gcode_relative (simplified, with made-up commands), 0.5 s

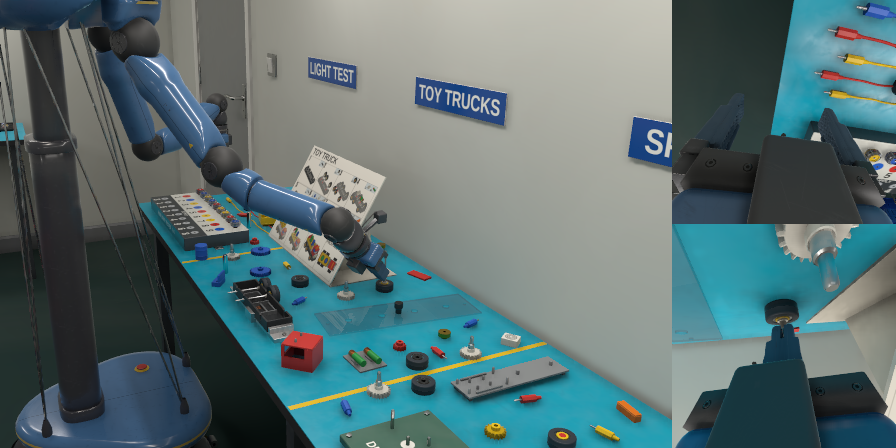R 553 -597 48, 66 25 -71, -35 94 0, 2. L 448 400 105, 0 0 -100, 0 -100 0, 94. Base. Camera -218 -1925 668, 42 86 -31, 90 -43 1

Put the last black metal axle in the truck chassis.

T1 G91 G1 X-4.5 Y-3.9 Z36.3 A-2.3 B-1.0 C2.0 S0.4
